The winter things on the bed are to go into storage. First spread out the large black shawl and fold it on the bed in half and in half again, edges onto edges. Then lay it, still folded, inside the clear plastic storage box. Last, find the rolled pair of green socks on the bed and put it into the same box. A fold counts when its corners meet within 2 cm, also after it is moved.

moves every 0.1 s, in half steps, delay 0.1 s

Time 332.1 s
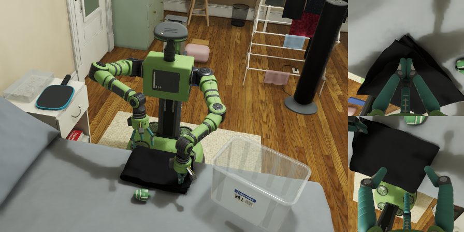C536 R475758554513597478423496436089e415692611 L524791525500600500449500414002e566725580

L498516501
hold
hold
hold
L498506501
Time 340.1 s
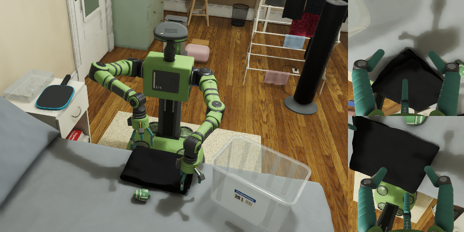C536 R475758554513597478423496436089e415692611 L531782515500600496449497414100e564721579

L498500501500514500500
L496498505500530500495
L494498506502542499500
L496498505502544499494e499492498
L496498505502544499500
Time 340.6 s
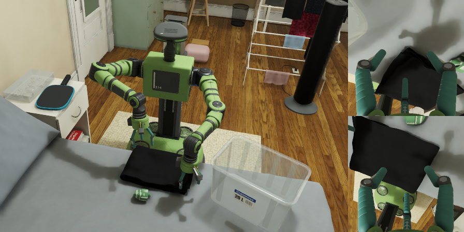C536 R475758554513597478423496436089e415692611 L531781516499600497433497426092e564721579

L495498503502544499497
L494498506502544499500
L494500506502544499497
L494500506502544499500
L496500505502544499497
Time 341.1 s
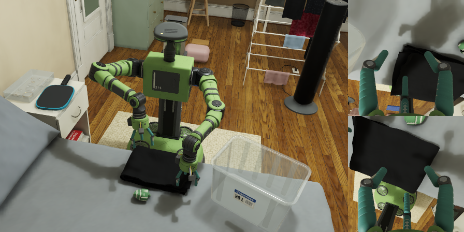C536 R475758554513597478423496436089e415693611 L530781517499600498413498451086e564720579

L496498505500544500500
L496498505500544500497
L496498505500544500500
L494498506502544499500
L494498506502544499500
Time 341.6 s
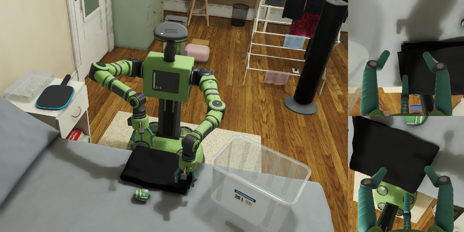C536 R475758554513597478423496436089e415693611 L529781518499600499402499482080e564720579

L494498506502544499495
L496498505502544499500
L496500505502540499500
L497500502502528499500
L498500501
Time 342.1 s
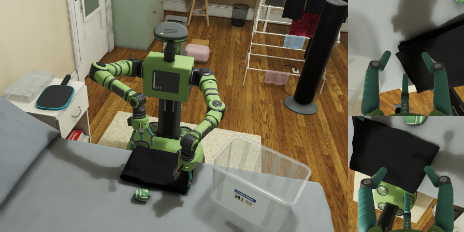C536 R475758554513597478423496436089e415693611 L528780519500600500401500513075e564720579

hold
hold
L521514517496496515506e572502514
L542528534493492529509e625518529
L554540541493490533500e641528540
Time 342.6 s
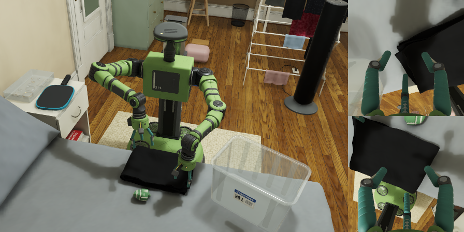C536 R475758554513597478423496436089e415693611 L531782521494600498401494513084e572721581

L540542534497492528500e601528538
L519544518498496516500e549526523
L507544507500498507500
L502542503
L503538501
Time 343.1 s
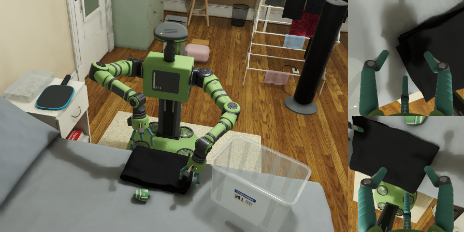C536 R475758554513597478423496436089e415693611 L536791525481598496402482510084e585727586

L500526500
hold
hold
hold
L496498501500500500491
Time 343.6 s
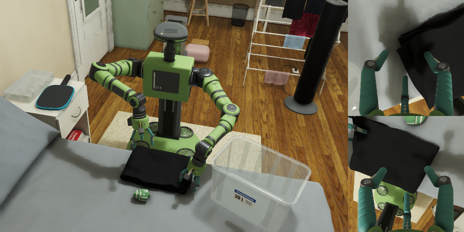C536 R475758554513597478423496436089e415693611 L536795525481598496402482510084e584728586

L493498500501500502482
L488496501501500504500
L488496501501500504484
L489498502500500507500
L489498502500500507490
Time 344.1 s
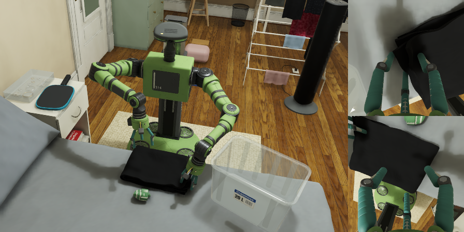C536 R475758554513597478423496436089e415693611 L534794525478598497403479510057e584728586

L488498501501500509500
L488498501502500506497
L491500501501500504500
hold
L498500501
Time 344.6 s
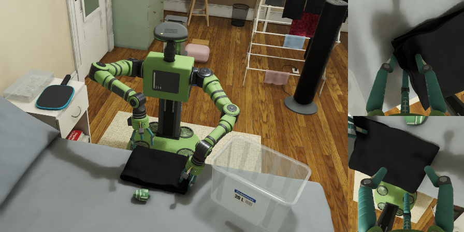C536 R475758554513597478423496436089e415693611 L532793526474597497404474510047e584729586

hold
hold
L496498501500500500490
L490498499500500500490
L486496500500500500490
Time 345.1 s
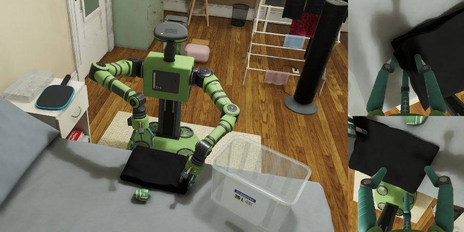C536 R475758554513597478423496436089e415693611 L531793526474596497404474510037e584729586

L486496500500500500490
L487496502500500500490
L491498501500500500490
L494500502500500500490
hold
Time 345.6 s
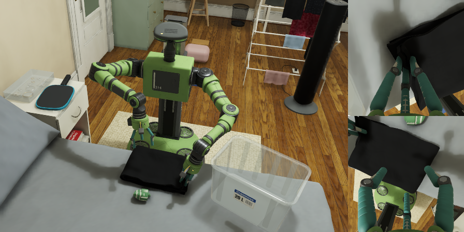C536 R475758554513597478423496436089e415693611 L529792526474596497404474510018e583729585

L497502499500500500491
L500502500500500500491
L500502500500500500492
L500500500500500500492
L500500500500500500492
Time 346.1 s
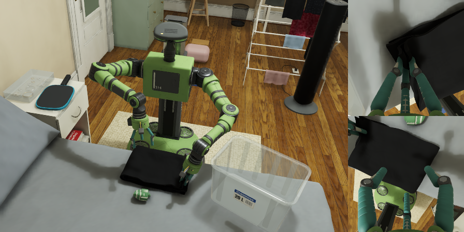C536 R475758554513597478423496436089e415693611 L529792526474596497404474510015e583729585

hold
hold
R462500516501502502500 L481462501506504498500
R426500533503502505500e446490539 L461422502509510496500
R393500545504502507500e424490556 L437390504510512501500
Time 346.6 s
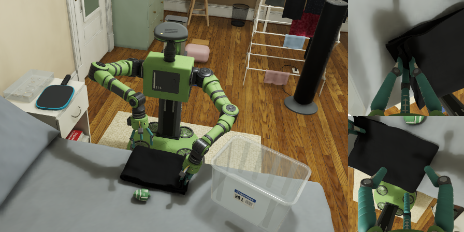C536 R471758556512597478423495437089e411692614 L526787526474597500404475511015e581727584

R388500552506500506500 L429384509510510508500
R389500550506500506500 L425392510508504519500
R391500549506500506500 L423402511507502529500e476468490
R389500550506500506500 L423414511507500536500
R389500550504500507500 L426426511508500540500
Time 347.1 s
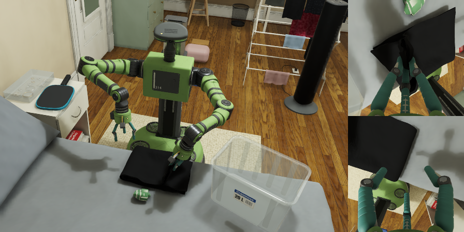C536 R447758567508598482423494437089e395693628 L510765528463593507408462513015e573718581

R389502550506500508500 L430438511509500545500
R390502548506500508500e448512576 L432448510507500546500
R390500548506500506500 L435452510508500548500
R396500546506500506500 L436454509508500548500
R427500535 L443462509508500548500
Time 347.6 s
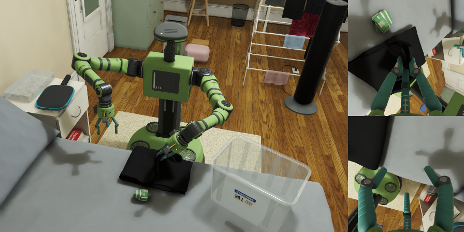C536 R423758578504599485423493436089e383697645 L496753531435575512426434510015e572722581

L448468506508500548500
R491500504 L456478506509500549500
L460482505509500549500e500546507
L464486507509500549500
R500500500 L466486506508500548500
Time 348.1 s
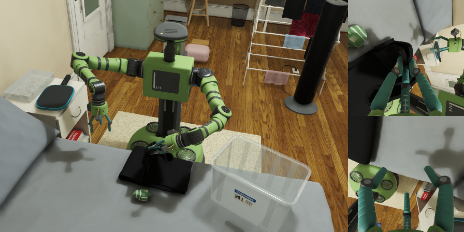C536 R419758580503599486423493436089e381698648 L486748532414548516453412505015e572730582

L468488507507500546500
L470488506507500543500
L475490505506500534500
L481492503505500525500
L491496501503500515500
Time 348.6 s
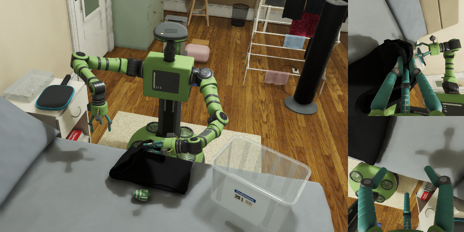C536 R419758580503599486423493436089e381698648 L480745533404521518479402500015e569740584

L496500501501500509500
hold
hold
hold
hold
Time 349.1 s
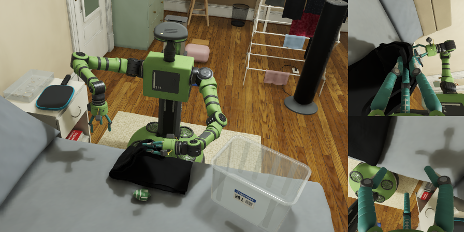C536 R419758580503599486423493436089e381698648 L480745533403517518482402500015e569742585

hold
hold
hold
hold
hold
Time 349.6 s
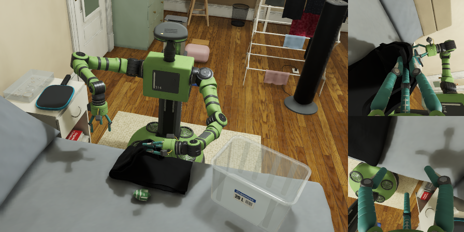C536 R419758580503599486423493436089e381698648 L480745533403517518482402500015e569742585

hold
hold
hold
hold
hold
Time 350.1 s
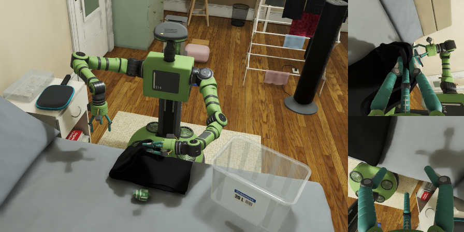C536 R419758580503599486423493436089e381698648 L480745533403517518482402500015e569742585

hold
hold
L514506496497500485500
L529514493494500470500
L543518488493500457500
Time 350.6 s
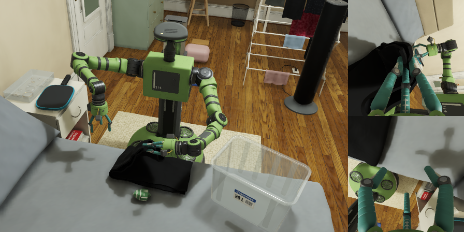C536 R419758580503599486423493436089e381698648 L482746533405524517476403501015e570739584

L545522489492500452500
L547522488491500451500
L549524486491500451500
L552528487489500452500
L555534485489498452500
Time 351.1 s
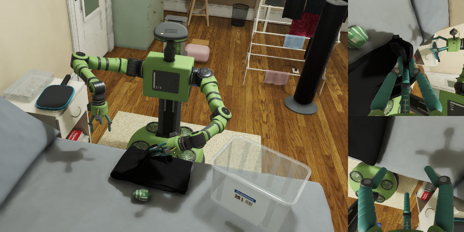C536 R419758580503599486423493436089e381698648 L492751530419556515444417507015e573729582

L559544484488496453500
L565552483483496453500e523468502
L571560484481496455500e527478504
L574566484481496455500
L574576484483494456500
